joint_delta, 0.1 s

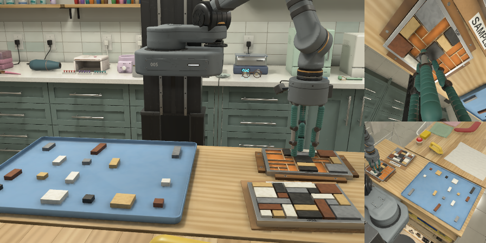R joints -86 44 55 96 -9 34 -56, 365 428 33, 0 0 -100, 100 0 0, 38. Torso joints 859. Base. Camera 1324 215 406, -95 -12 -30, -12 99 0

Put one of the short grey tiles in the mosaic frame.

R500499493503497504501500 B500500500
